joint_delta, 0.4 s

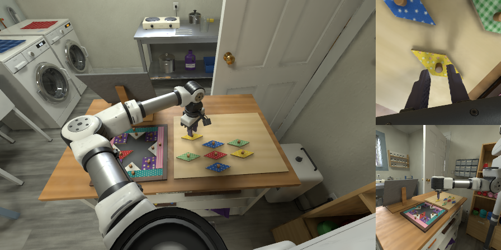R joints -32 88 93 106 92 88 71, 696 -177 874, 0 0 -100, -57 82 1, 26. Torso joints 648. Base. Camera 246 -23 1438, 65 -19 -74, -28 -96 0

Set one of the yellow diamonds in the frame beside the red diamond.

R499497504500504496500500
